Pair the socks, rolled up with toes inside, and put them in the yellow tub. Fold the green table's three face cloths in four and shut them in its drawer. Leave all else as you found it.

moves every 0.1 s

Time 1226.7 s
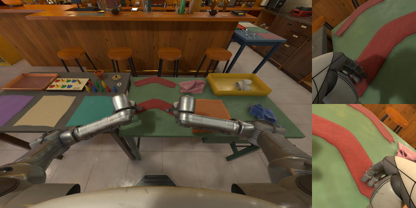C550 R532649347500599487499513599074t511506634i525596635m506596635r489597631e615606296 L463649349500599487501487401073t511494634i525404635m507404635r488403631e388616287 E500550

R504502474 L504499471
R503503474 L503499472
R503502474 L503499472
R503501474 L503499472
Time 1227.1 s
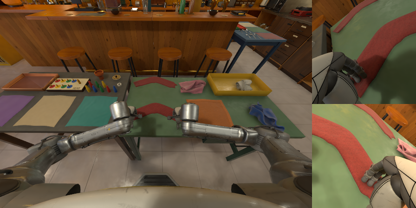C550 R533649337500599487499513599074t511506634i525597635m507596635r489597631e618609291 L464649338500599486501486401073t511494634i525404635m507404635r488403631e387619282 E500550

R503500475 L504500473
R503500477 L504501475
R503500481m499500500 L503500479
R503501485 L503500483
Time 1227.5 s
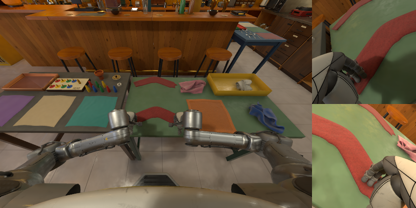C550 R534649328500599487499513599074t511506634i525596635m507596635r489597631e619611286 L465649328500599486501486401073t511494634i525404635m507404635r488403631e387622277 E500550

R502501490 L502501489
R501501495 L502501494
R501501498m500499501
L501500499
hold
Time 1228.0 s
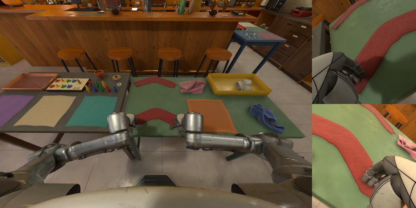C550 R534649325500599486499514599074t511506634i525596635m506596636r489597631e620612285 L465649325500599486501486401073t511494634i525404635m507404635r488403631e388622276 E500550

R501500499 L501498500
R501496501m501499500 L501495501500501500500
R501493503499501500500 L501493504
R501495506 L500495507
